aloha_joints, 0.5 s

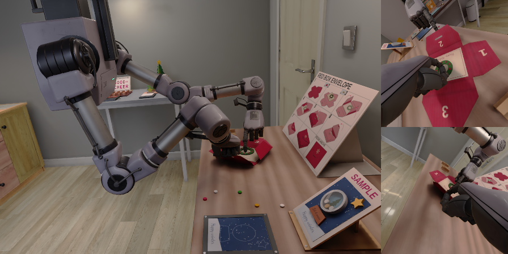R joints 7 0 122 38 -105 -45, 436 -159 53, 2 7 -100, 44 89 7, 0, tips 33 78 95, 26 109 122, 5 40 64, -11 38 59, -27 36 55. L joints 51 -13 44 25 -103 -95, 589 67 15, 0 8 -100, 35 93 7, 0, tips 33 -78 94, 26 -109 121, 5 -40 64, -11 -37 59, -27 -36 55. Torso joints 490. Base. Camera 315 -911 456, 3 94 -33, 99 -7 -10
[0.896, -0.223, 0.768, 0.434, -1.793, -1.666, 0.00, 0.033, -0.078, 0.094, 0.026, -0.109, 0.121, 0.005, -0.040, 0.064, -0.011, -0.037, 0.059, -0.027, -0.036, 0.055, 0.129, -0.001, 2.130, 0.661, -1.832, -0.786, 0.00, 0.033, 0.078, 0.095, 0.026, 0.109, 0.122, 0.005, 0.040, 0.064, -0.011, 0.038, 0.059, -0.027, 0.036, 0.055, 0.490, 0.000, 0.000, 0.000]

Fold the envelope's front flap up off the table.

[0.861, -0.243, 0.791, 0.362, -1.779, -1.672, 0.00, 0.033, -0.078, 0.094, 0.026, -0.098, 0.125, 0.005, -0.040, 0.064, -0.011, -0.037, 0.059, -0.027, -0.037, 0.055, 0.136, -0.005, 2.133, 0.665, -1.842, -0.785, 0.00, 0.033, 0.078, 0.095, 0.027, 0.118, 0.118, 0.005, 0.040, 0.064, -0.011, 0.038, 0.059, -0.027, 0.036, 0.055, 0.489, 0.000, 0.000, 0.000]
